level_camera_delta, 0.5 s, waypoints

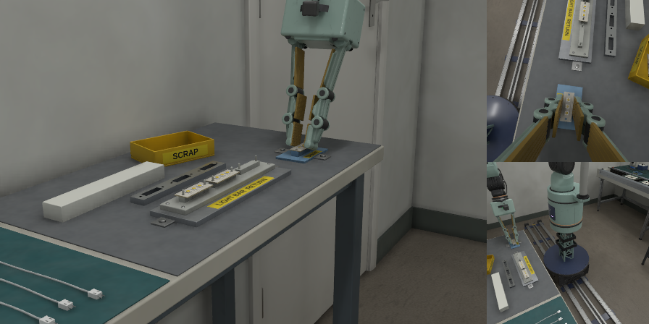R 100 270 1042, -18 94 -29, -84 0 54, 21. Camera 1107, 0 29 96, 100 2 0

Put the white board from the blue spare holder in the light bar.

R489470485500500500497
